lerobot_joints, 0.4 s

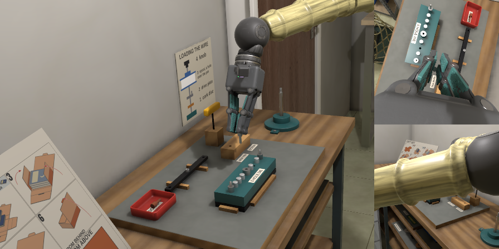R joints 124 52 65 118 -55 -58 -34, 636 -104 140, 2 48 -88, 100 -2 1, 11. Torso joints 519. Base. Camera 191 883 568, 48 -80 -36, -87 -48 -10
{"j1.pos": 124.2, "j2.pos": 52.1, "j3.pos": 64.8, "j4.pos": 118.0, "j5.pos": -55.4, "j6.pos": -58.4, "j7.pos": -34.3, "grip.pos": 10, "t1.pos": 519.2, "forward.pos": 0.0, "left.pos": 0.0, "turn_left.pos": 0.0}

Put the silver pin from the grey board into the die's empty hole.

{"j1.pos": 126.0, "j2.pos": 49.2, "j3.pos": 64.2, "j4.pos": 124.7, "j5.pos": -57.4, "j6.pos": -53.0, "j7.pos": -26.0, "grip.pos": 0, "t1.pos": 518.7, "forward.pos": 0.0, "left.pos": 0.0, "turn_left.pos": 0.0}
